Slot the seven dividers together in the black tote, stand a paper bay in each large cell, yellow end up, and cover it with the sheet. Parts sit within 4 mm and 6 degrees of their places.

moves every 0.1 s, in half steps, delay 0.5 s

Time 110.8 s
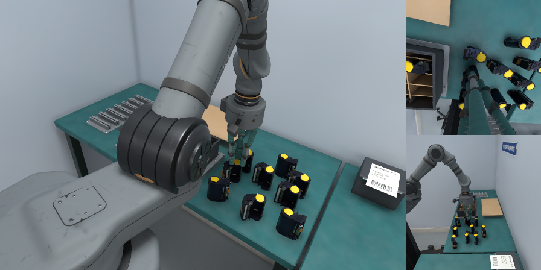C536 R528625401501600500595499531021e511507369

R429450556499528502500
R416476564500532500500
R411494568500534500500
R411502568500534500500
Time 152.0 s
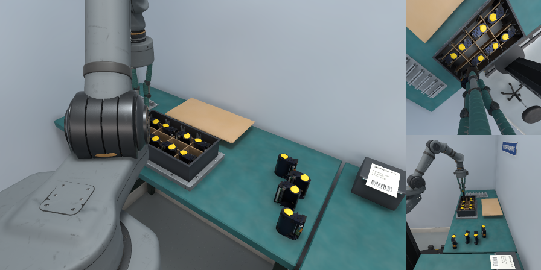C536 R450602436500600501582501442021e457503383

hold
hold
hold
R503520499500498500500
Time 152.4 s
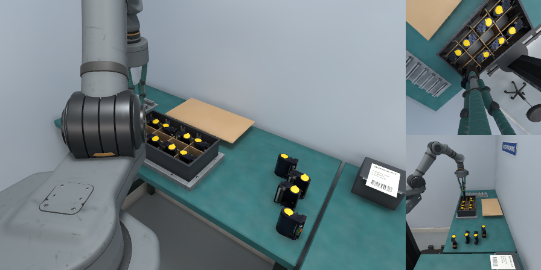C536 R448603437499600502581502442021e456504384

R503542499499494502500
R503560499
R502568501502498501500
R500570500
R500564500
R501550498
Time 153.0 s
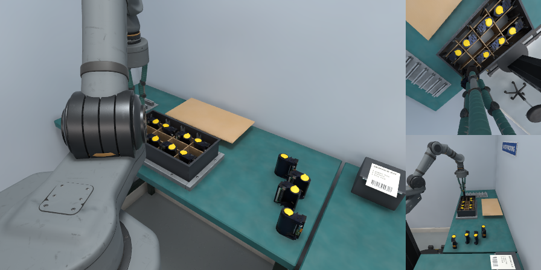C536 R449608437499600501582502443021e456506386

R500534500
R498516499
hold
hold
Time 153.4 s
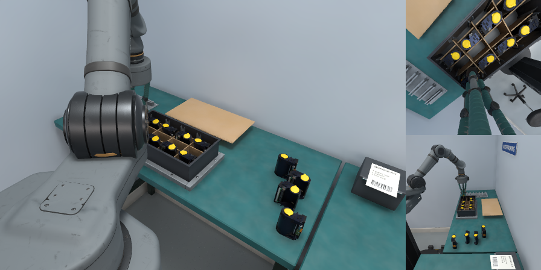C536 R449622437498600501583502444021e456512391

R500504500
R500504500498500499510
R501504498500500500505
hold
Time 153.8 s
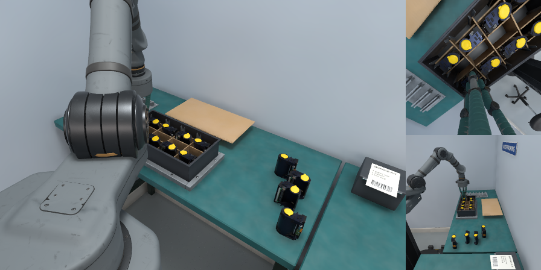C536 R449627437498600502583503444021e455514393

hold
R501502498
R504492498
R514482493
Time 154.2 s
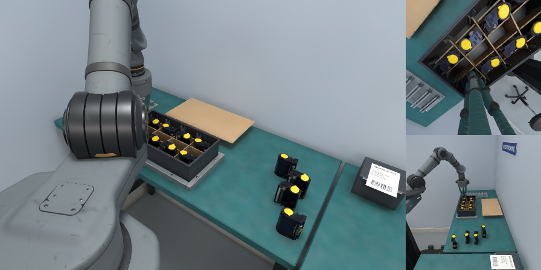C536 R449627437499600502583502444025e455514393

R542478478500502500500
R569482462498506499507
R587488453498506499500
R594494450499506502500
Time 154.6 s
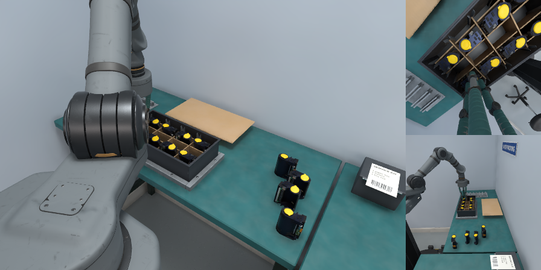C536 R449626437499600502583502444026e456514392

R596496451499508502500
R597496450498508499500
R595498448498506499500
R592500449498506499500
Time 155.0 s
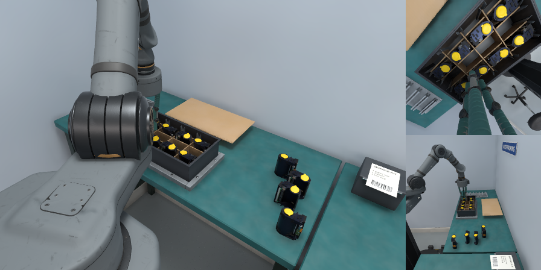C536 R465622429499600502581502441033e464508387

R595500448498508499500
R595500448498508499500
R595498448498508499500
R594498450498506499500
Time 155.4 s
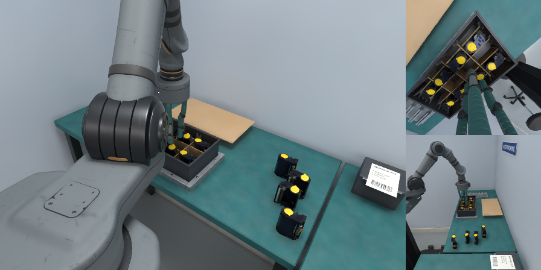C536 R483622419499600502578502438033e479503381

R594500450500506500500
R594500450500506500500
R595500448499508497500
R594500447499508497500
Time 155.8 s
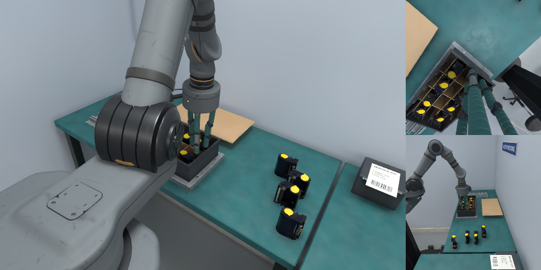C536 R506622406499600501574501433033e492501374

R595500448498506499500
R594500450498506499500
R594500450500508500500
R594498450501508498500
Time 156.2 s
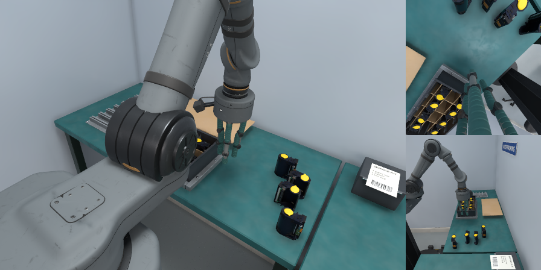C536 R524622397499600501571501430033e506501366

R591498451499506497500
R582500457498506499500
R563502468
R541500479501504498500
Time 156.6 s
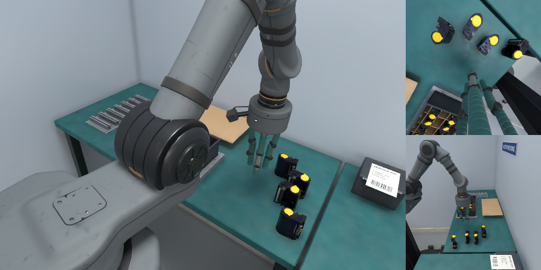C536 R545622386500600501567501426033e519503358

R518498491
hold
R500500500
hold
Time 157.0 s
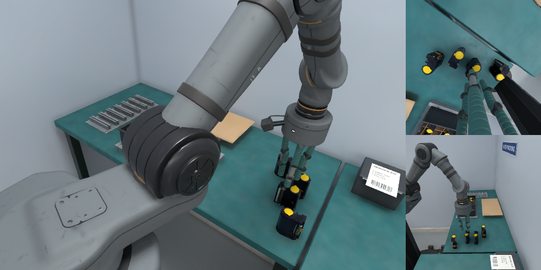C536 R562621376500600500564501423033e530506351

hold
hold
hold
R499514502
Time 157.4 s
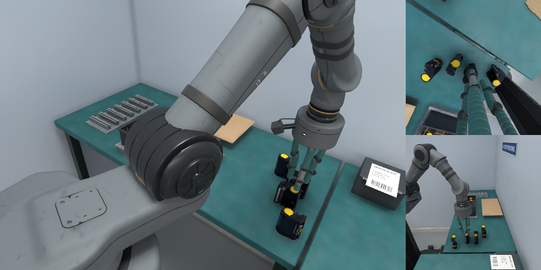C536 R565621375501600501563501422033e531506349

R500528500497500501500
R500532500
R500528500
hold
hold
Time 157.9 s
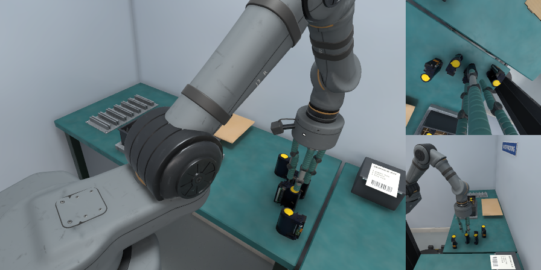C536 R564623375501600501563500422033e531507350

R500502500500500500486
hold
hold
hold
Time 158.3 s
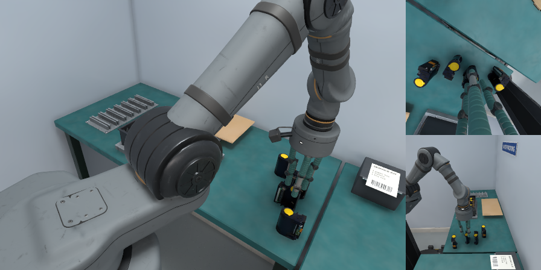C536 R564628375500600500563500422033e533510352

R502504497498500499492
R502502501500500500497
R502502501500500500496
hold
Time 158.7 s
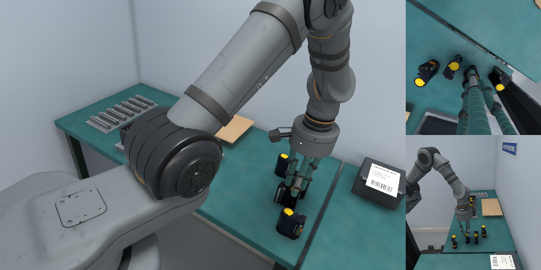C536 R564628375500600500563500422023e533510352

hold
hold
hold
R499482502
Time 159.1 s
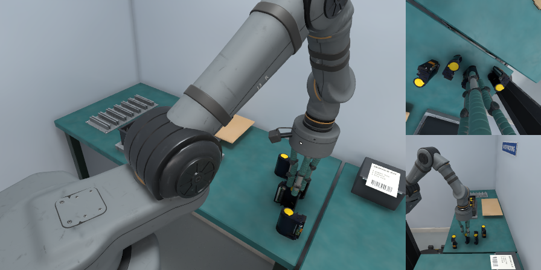C536 R564628375500600500563500422021e533510352

R491460506
R468440519500498500500
R444434532500496500500
R428442543500494500500
R420456547500494500500
R415466551499494502500e443476517
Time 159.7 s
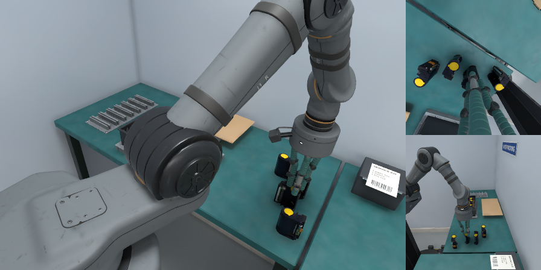C536 R564624375500600500563500422021e531508351

R412472552499494502500e444482518
R412478552500494500500e445486521
R412482552500494500500
R411482553502494501500
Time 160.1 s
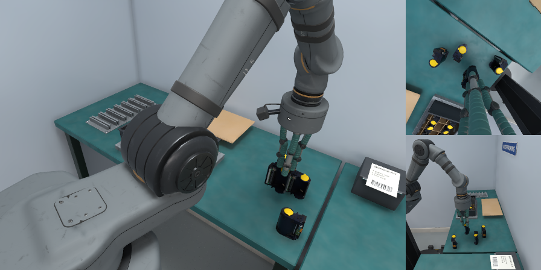C536 R552612382501600501566500424021e517499352

R409484552502494501500
R409486552500492500500
R412488552500492500500
R416490549500494500500
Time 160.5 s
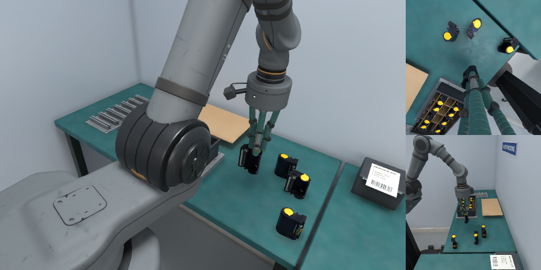C536 R533607393502600501569499427021e505495357

R424496545502496501500
R444504532501496503500
R465508520
R484506509
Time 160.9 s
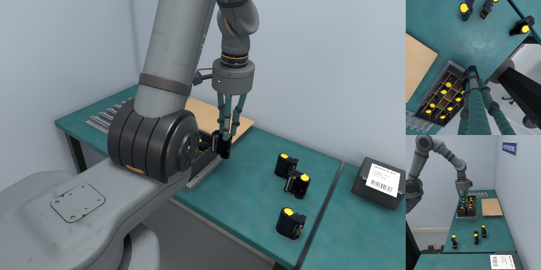C536 R511603406502600501573499432021e493494362

hold
R500500500
hold
hold
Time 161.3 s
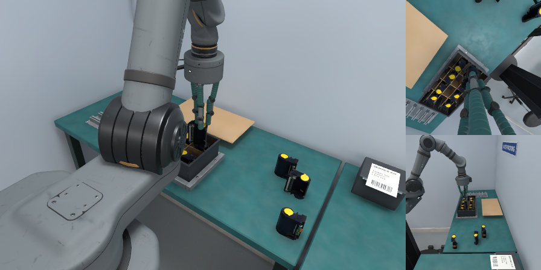C536 R498603414501600501575500434021e486495367

hold
hold
R501520498501500498500
R501540498
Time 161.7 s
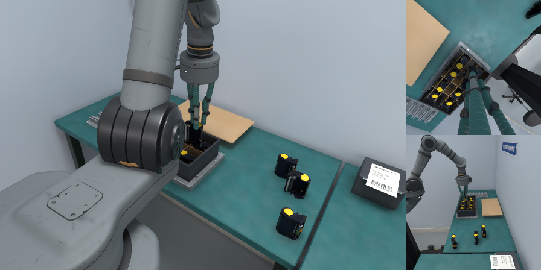C536 R498604414501600501575500434021e486495368

R501558498
R502568501
R501572498
R501564498
R500550500
R500532500
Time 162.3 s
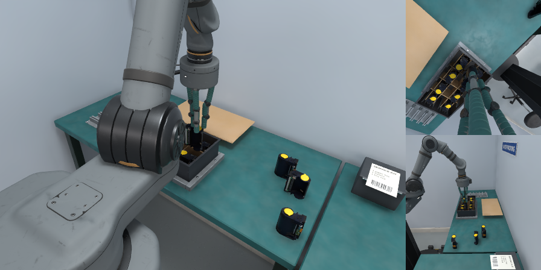C536 R498611414501600501575500434021e487498371

R500516500
hold
hold
R500504500500498500510
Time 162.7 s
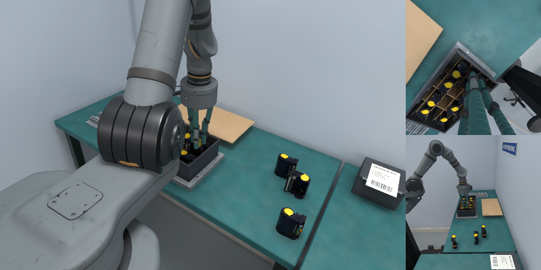C536 R498625414501600501575500434021e489505379

R500504500500498500505
hold
hold
R500498500
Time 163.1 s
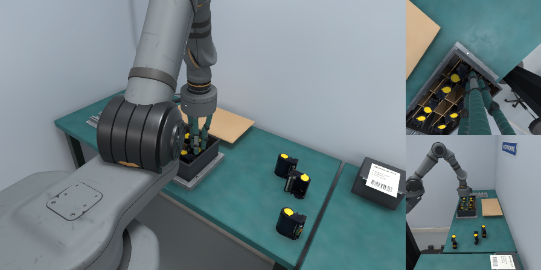C536 R498627414501600502575500434021e489506380

R503486499498498499500
R518480498498492499500
R538480497500480500500
R557486498500472500507
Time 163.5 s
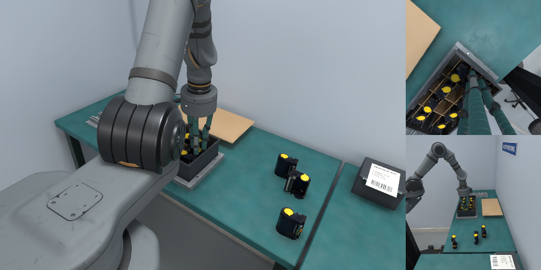C536 R498627414501600502575500434025e489506380

R567492497500468500500
R570496497500466500500
R568496495500464500500
R568496495498464499500
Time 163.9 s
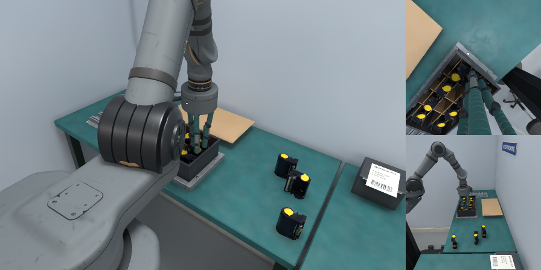C536 R500624414502600501578499438026e491504377

R569498498498464499500
R569500498500464500500
R570500497500466500500
R570498497500466500500
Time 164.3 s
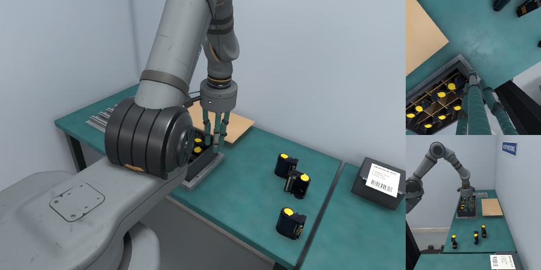C536 R517622413501600502593500462033e501506374

R568500495500464500500
R568500495500464500500
R570500497501466498500
R570500497501466498500
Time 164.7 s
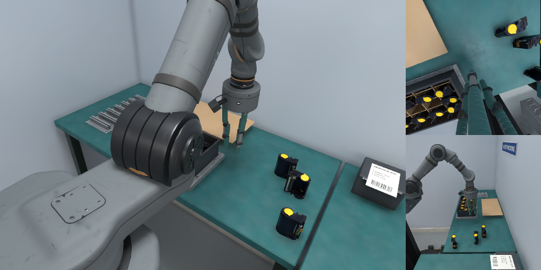C536 R530622412501600501599499485033e510510373

R567500497500464500500
R567498497500466500500
R563498497500468500500
R550500498501474498500
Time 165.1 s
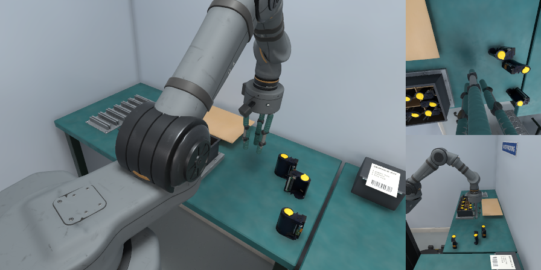C536 R547621411501600501599499514033e519515371

R537500499501480498500
R520500499
R507500500500496500500
hold
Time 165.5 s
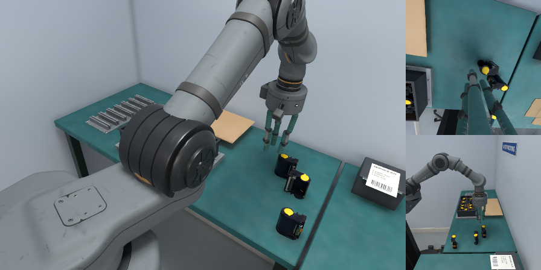C536 R561621410500600500592500539033e528522369

hold
hold
hold
hold
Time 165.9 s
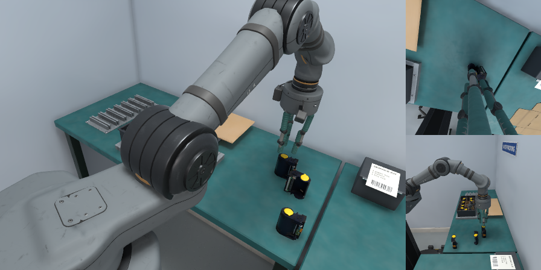C536 R566621410500600501588500547033e531525369

hold
R499514502
R499530502
R501534503
R500528500
R500514500
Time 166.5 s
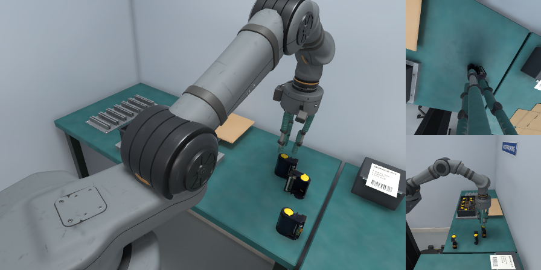C536 R566621410500600501588499547033e530525369

hold
R500504500500500500486
hold
hold
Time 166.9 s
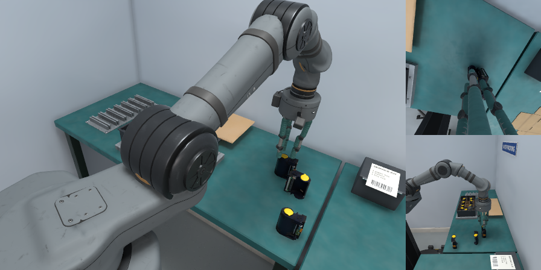C536 R566627410500600501588499547033e531528370

hold
R500502500500500500495
hold
hold
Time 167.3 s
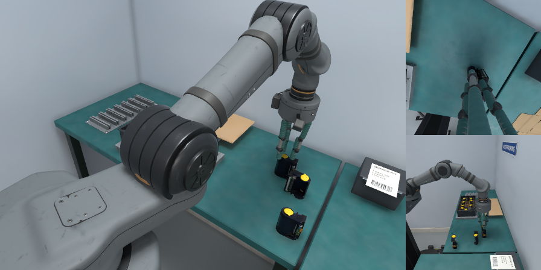C536 R566627410501600500588499547023e531528370

R500502500
hold
hold
R497480501
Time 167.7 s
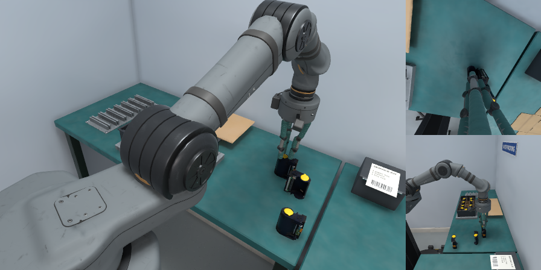C536 R566628410501600500588499547021e531528370

R492456502
R474430506
R449420511
R424428516
R410446519497502501500
R402462520
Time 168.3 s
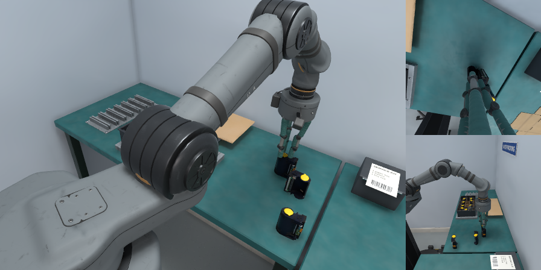C536 R565621410501600501588499547021e530525370

R396472522499502502500
R396480522500502500500
R396484522500502500500
R393490522499502502500
